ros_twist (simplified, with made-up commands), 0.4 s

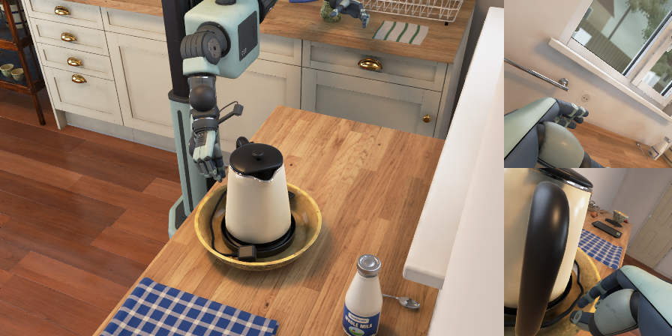R 344 -622 100, 44 -4 -89, 3 -100 7, 0, tips 13 30 104, 14 48 105, 5 37 62, -8 34 56. L 451 51 268, 11 -99 -10, -99 -11 5, 81, tips 13 10 103, 18 -89 104, 3 -89 105, -11 -90 102. Camera 893 -1556 951, -35 71 -61, 91 42 -3

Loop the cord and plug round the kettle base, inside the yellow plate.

right_twist: {linear: {x: 0.030, y: -0.031, z: -0.062}, angular: {x: 0.04, y: 0.32, z: 0.31}}
right_gripper: {position: 0.000}
right_thumb: {thumb_x: 0.000, thumb_y: 0.000, thumb_z: 0.000}
right_index: {index_x: 0.000, index_y: 0.000, index_z: 0.000}
right_middle: {middle_x: 0.000, middle_y: 0.000, middle_z: 0.000}
right_ring: {ring_x: 0.000, ring_y: 0.000, ring_z: 0.000}
left_twist: {linear: {x: 0.000, y: 0.000, z: 0.000}, angular: {x: 0.00, y: 0.00, z: 0.00}}
left_gripper: {position: 0.081}
left_thumb: {thumb_x: 0.000, thumb_y: 0.000, thumb_z: 0.000}
left_index: {index_x: 0.000, index_y: 0.000, index_z: 0.000}
left_middle: {middle_x: 0.000, middle_y: 0.000, middle_z: 0.000}
left_ring: {ring_x: 0.000, ring_y: 0.000, ring_z: 0.000}
